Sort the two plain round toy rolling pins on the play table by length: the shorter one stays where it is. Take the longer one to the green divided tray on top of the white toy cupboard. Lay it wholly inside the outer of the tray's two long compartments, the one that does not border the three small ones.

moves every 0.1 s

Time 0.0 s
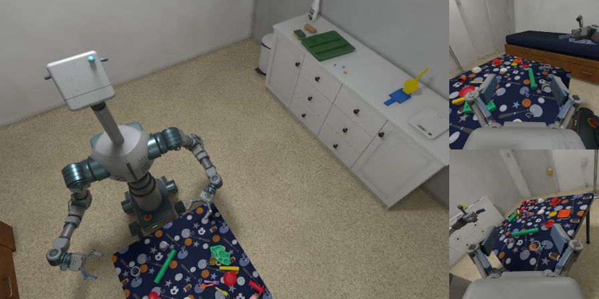C555 R356847321598507480479543412096e305857410 L467849387452507412412503548096e455847505

R500499501 L500499501
L497501498501500499500
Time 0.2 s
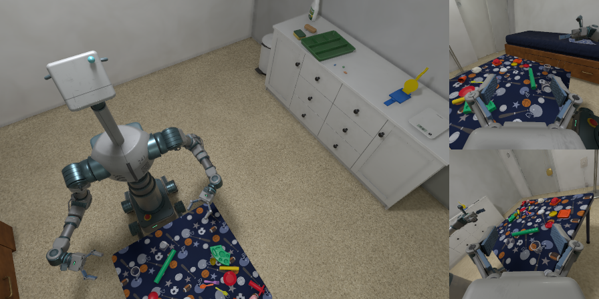C555 R356847321598507480479543412096e305857410 L467849387452507412412503548096e455847505

L491504493503500499500
L483509486506499497500
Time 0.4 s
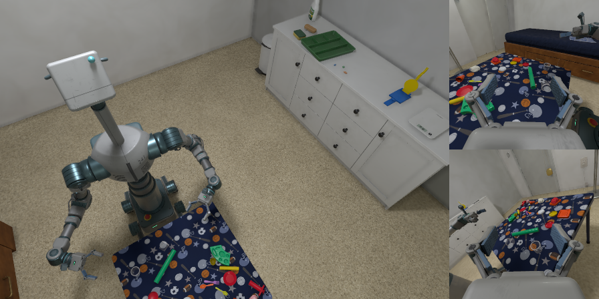C555 R356847321598507480479543412096e305857410 L464851385452511413412502548096e456847505

L476514479510499495490
L469518473513499494500e512507483
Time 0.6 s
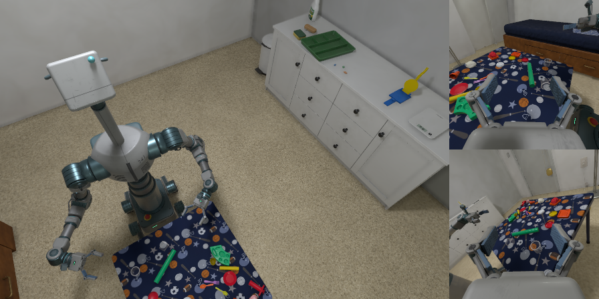C555 R356847321598507480479543412096e305857410 L458855379453520414412502548090e458847503

L465521469515499493482e505513473
R499498500 L464522468516499492500e495518465
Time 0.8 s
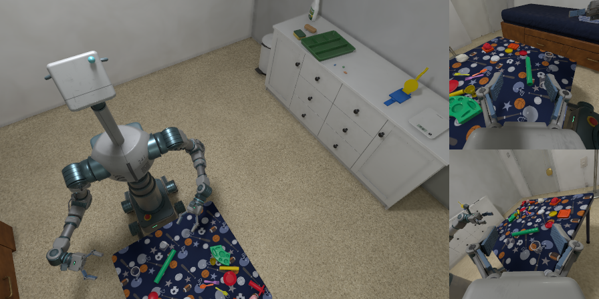C555 R356847321598507480479543412096e305857410 L450860372455532417412501548077e459850497

L464522468516498492490e485522458
L464523468516498492500e477522453
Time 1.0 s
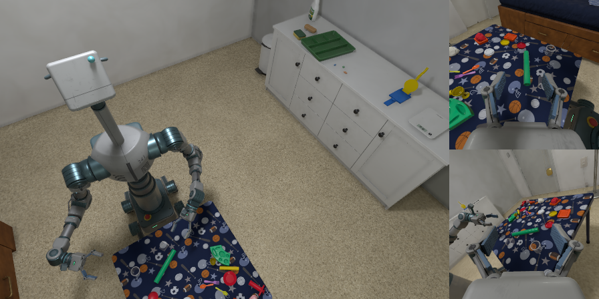C555 R356847321598508480479543412096e305857410 L442865365459545421411501546068e456855488

L465525468516498492490
L467527469516498492500
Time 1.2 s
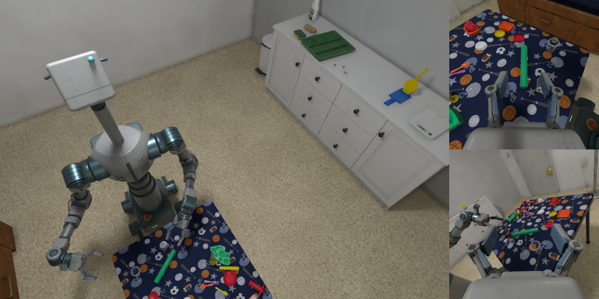C555 R356847321598507480479543412096e305857410 L434871357463556426411501545060e450859478

L469530471516499493500
L473532474515499493500
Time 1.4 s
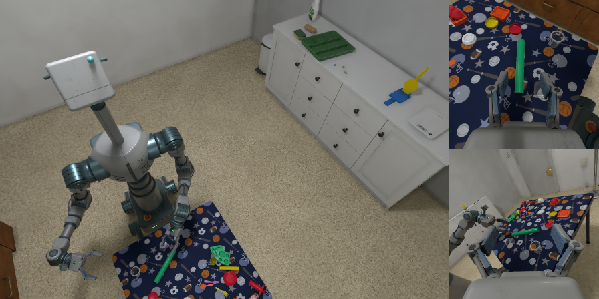C555 R356847321598507480479543412096e305857410 L427879351466567433411500545060e444861467

L479532478512499494500
L486528485508499496500e477501476
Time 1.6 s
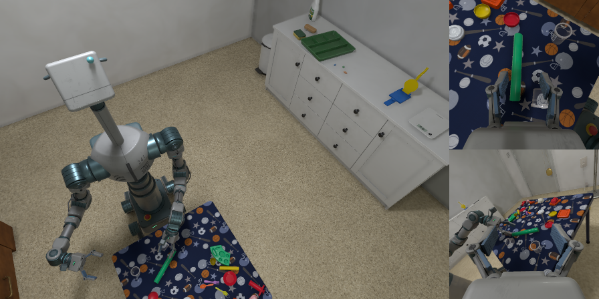C555 R356847321598507480479543412096e305857410 L423886346470573439410500544060e439862459

L493520492e480500488
L497511497
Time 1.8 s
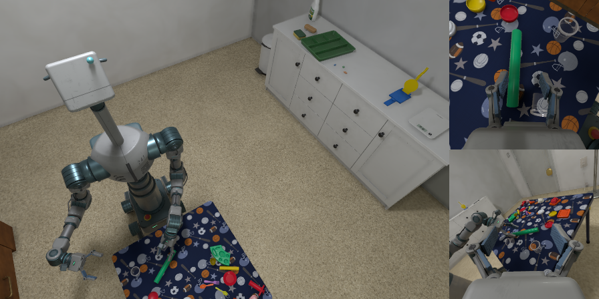C555 R356847321598507480479543412096e305857410 L422890344471575440410500544060e435862456

L500503499
L501500501
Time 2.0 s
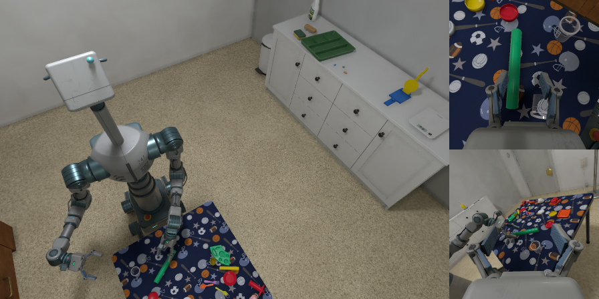C555 R356847321598507480479543412096e305857411 L422891344471574440410500544060e434862456

hold
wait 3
L501497502
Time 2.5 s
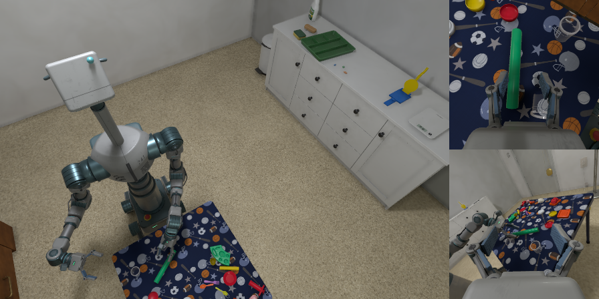C555 R356847321598507480479543412096e305857411 L422891344471574440410500544060e434862456

hold
hold
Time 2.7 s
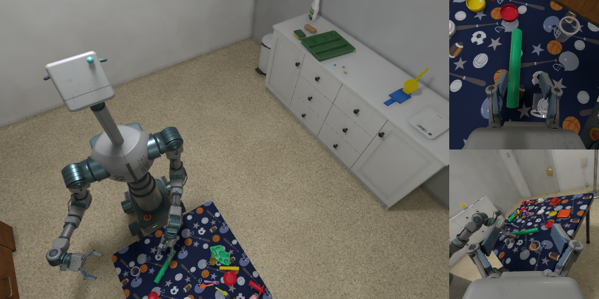C555 R356847321598507480479543412096e305857411 L422890344471574440410500544060e434862456

L500499500
L502499496
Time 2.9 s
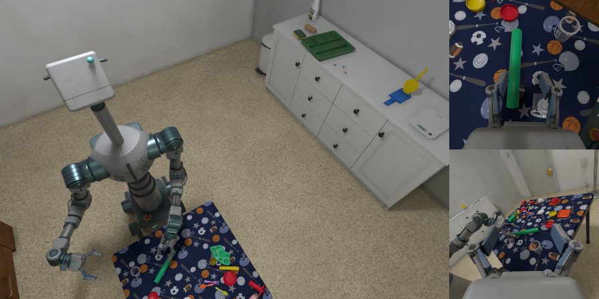C555 R356847321598507480479543412096e305857411 L422890344471574440410500544060e434862456

L503500491500501500497
L505504484
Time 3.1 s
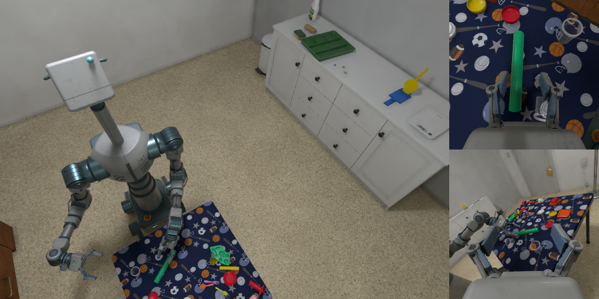C555 R356847321598507480479543412096e305857411 L423891341470574440411500545057e435862454

L505508481500501500494
L502510484
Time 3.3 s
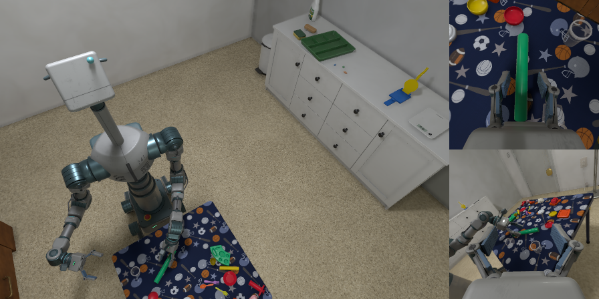C555 R356847321598507480479543412096e305857411 L424893337470575441411500545053e436861450

L499512490
L499511495
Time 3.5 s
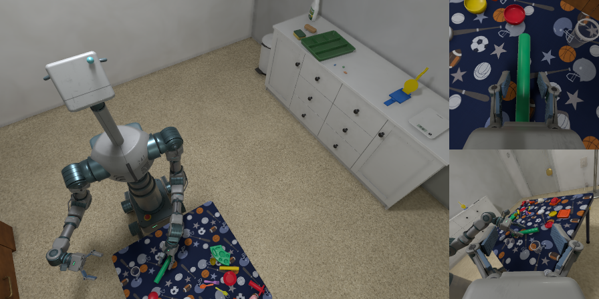C555 R356847321598507480479543412096e305857411 L423897335470575441411500545053e436861447

L499507497
L499503499
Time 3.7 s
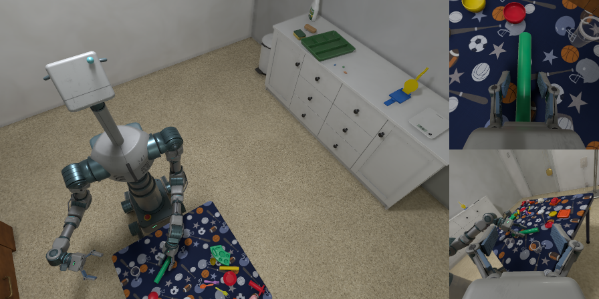C555 R356847321598507480479543412096e305857411 L423898334470574441411500545053e435861446

hold
hold
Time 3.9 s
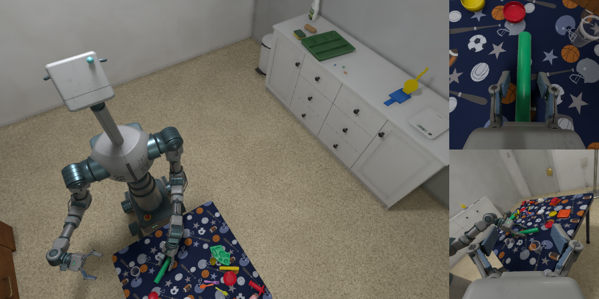C555 R356847321598507480479543412096e305857411 L423898334470574441411500545053e435861446

L501498501500500500460
L501498501500500500460
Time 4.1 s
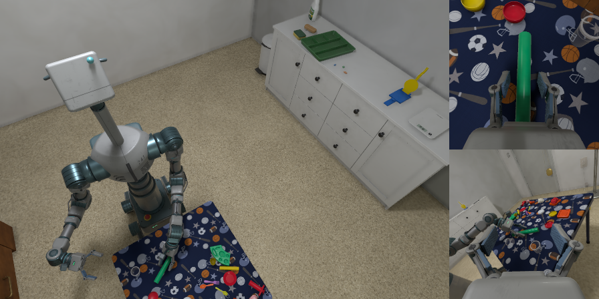C555 R356847321598507480479543412096e305857411 L423898334470575441411500545050e435861446

L500499501500500500460
L500499501500500500460
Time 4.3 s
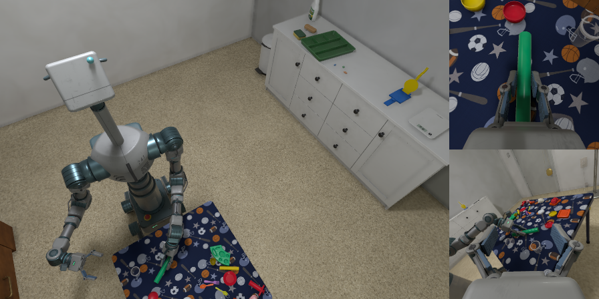C555 R356847321598507480479543412096e305857411 L423898334470575441411500545025e435861446

L500498501500500500474
hold
hold
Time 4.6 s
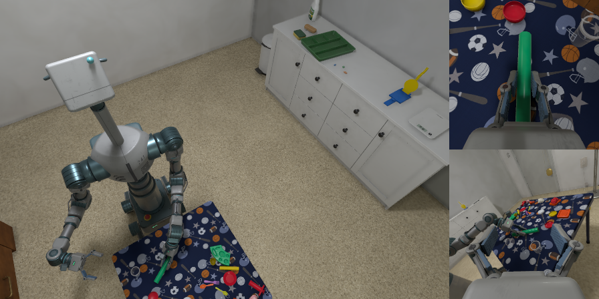C555 R356847321598507480479543412096e305857411 L423898334470575441411500545025e435861446

hold
L500491500
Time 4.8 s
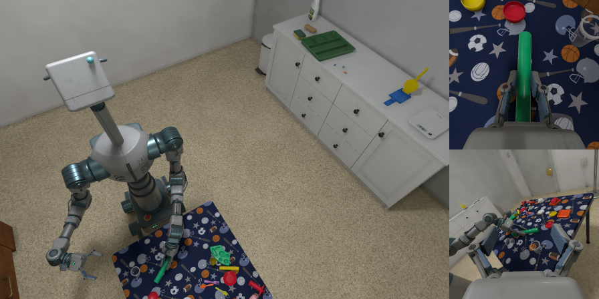C555 R356847321598507480479543412096e305857411 L423898334470575441411500545025e435861446

L500482500
L500470501e503500496
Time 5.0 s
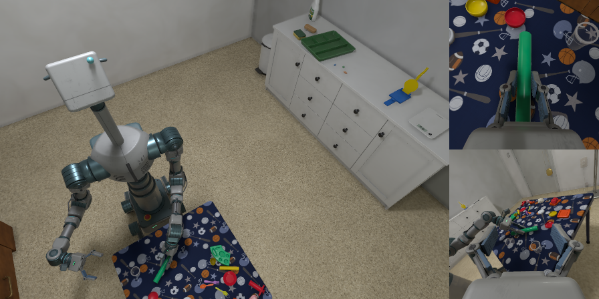C555 R356847321598507480479543412096e305857411 L423893334470575441411500545025e435861446

L501460501500499501500e503499494
L504452501500497501500e499498491
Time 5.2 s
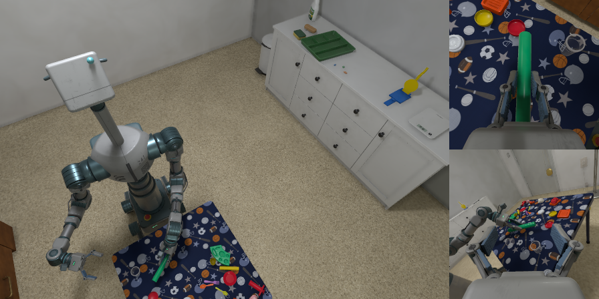C555 R356847321598507480479543412096e305857411 L423884334470575440410500544025e436861445

L508447501500494500500e496498489
L513446502500490500500e494497487
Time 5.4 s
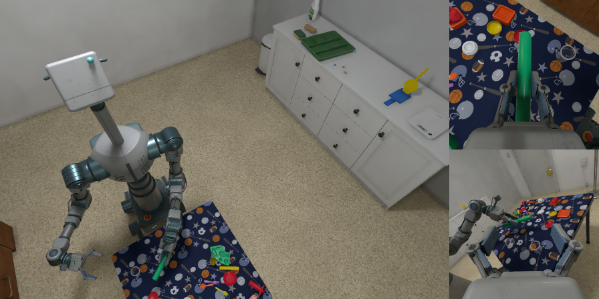C555 R356847321598507480479543412096e305857411 L425872334474574439408500539025e435860443

L520448502500487500500e494496484
L527451503500485500500e497496482
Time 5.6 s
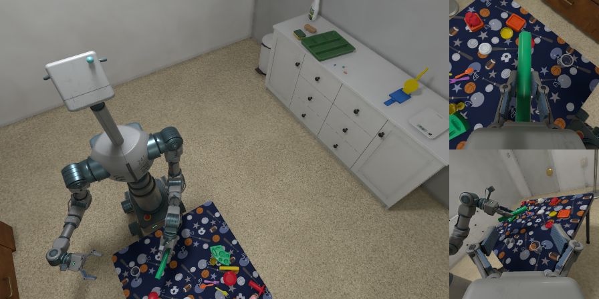C555 R356847321598507480479543412096e305857411 L430861335481574436404500529025e433860440

L533455504500484500500e501495480
L538459504500485500500e505494480
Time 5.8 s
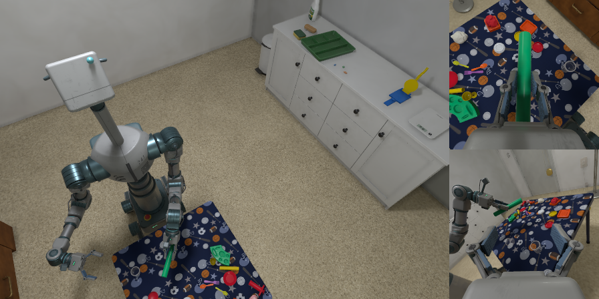C555 R356847321598507480479543412096e305857411 L438852336488574434402499517025e433859436

L543462505500485500500e506493478
L547467505500484500500e497492476
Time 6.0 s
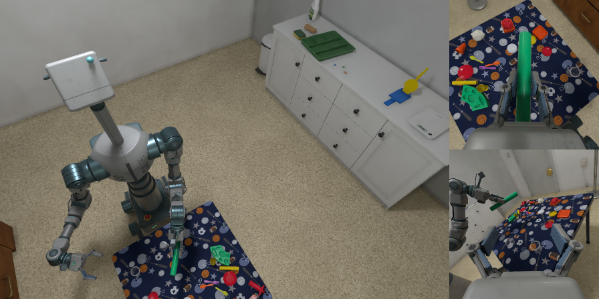C555 R356847321598507480479543412096e305856411 L445846336493574434400499509025e435857432

L549472506500484500500e499492476
L550474506500484499500e510492478
